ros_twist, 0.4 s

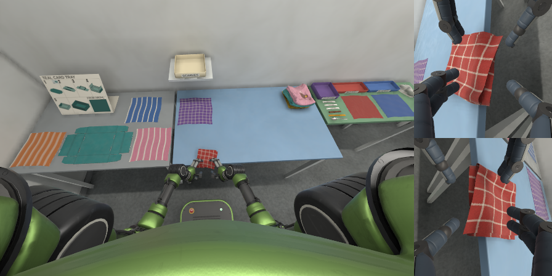R 395 -52 781, 62 51 -60, 70 -2 71, 71, tips 0 -45 145, 12 44 147, -12 44 147. L 394 29 780, 57 -52 -64, -74 1 -67, 71, tips 0 45 146, 12 -43 147, -12 -43 147. Base. Camera 96 -3 1733, 48 -2 -88, -4 -100 0

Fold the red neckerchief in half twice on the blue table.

right_twist: {linear: {x: 0.000, y: 0.000, z: 0.000}, angular: {x: 0.00, y: 0.00, z: 0.00}}
right_gripper: {position: 0.071}
right_thumb: {thumb_x: 0.000, thumb_y: 0.000, thumb_z: 0.000}
right_index: {index_x: 0.000, index_y: 0.000, index_z: 0.000}
right_middle: {middle_x: 0.000, middle_y: 0.000, middle_z: 0.000}
left_twist: {linear: {x: 0.001, y: 0.000, z: 0.004}, angular: {x: 0.00, y: 0.00, z: 0.00}}
left_gripper: {position: 0.072}
left_thumb: {thumb_x: 0.000, thumb_y: 0.000, thumb_z: 0.000}
left_index: {index_x: 0.000, index_y: 0.000, index_z: 0.000}
left_middle: {middle_x: 0.000, middle_y: 0.000, middle_z: 0.000}
cmd_vel: {linear: {x: 0.000, y: 0.000}, angular: {z: 0.000}}
